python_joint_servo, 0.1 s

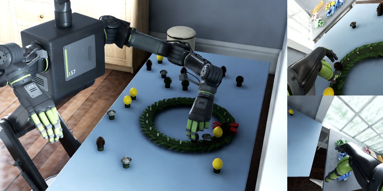R joints 76 89 -39 115 -90 91 -154, 382 -412 1076, 0 0 -100, 100 0 0, 96, tips 15 -12 123, 21 106 124, 4 106 125, -13 107 122, -28 104 102. L joints 69 34 -61 76 92 -72 -40, 557 118 856, 0 -1 -100, -26 97 -1, 39, tips 15 -20 124, 24 -73 125, 5 -75 125, -10 -42 58, -22 -40 53. Torso joints 336. Base. Camera 1235 -1046 1775, -54 68 -50, 78 63 2
right.servo_j([1.328, 1.552, -0.672, 2.013, -1.579, 1.588, -2.688])
right.gripper.move(0.096)
right.move_thumb(0.015, -0.012, 0.123)
right.move_index(0.021, 0.106, 0.124)
right.move_middle(0.004, 0.106, 0.125)
right.move_ring(-0.013, 0.107, 0.122)
right.move_little(-0.028, 0.104, 0.102)
left.servo_j([1.198, 0.585, -1.071, 1.329, 1.610, -1.252, -0.704])
left.gripper.move(0.039)
left.move_thumb(0.015, -0.020, 0.124)
left.move_index(0.024, -0.073, 0.125)
left.move_middle(0.005, -0.075, 0.125)
left.move_ring(-0.010, -0.042, 0.058)
left.move_little(-0.022, -0.040, 0.053)
torso.move(0.336)
base.move(0.000, 0.000, 0.000)

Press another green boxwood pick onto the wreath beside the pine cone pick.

right.servo_j([1.328, 1.552, -0.672, 2.014, -1.579, 1.588, -2.687])
left.servo_j([1.232, 0.634, -1.056, 1.413, 1.578, -1.258, -0.545])
left.gripper.move(0.042)
left.move_thumb(0.015, -0.018, 0.124)
left.move_index(0.024, -0.075, 0.125)
left.move_middle(0.006, -0.075, 0.125)
left.move_ring(-0.010, -0.040, 0.063)
left.move_little(-0.021, -0.039, 0.057)
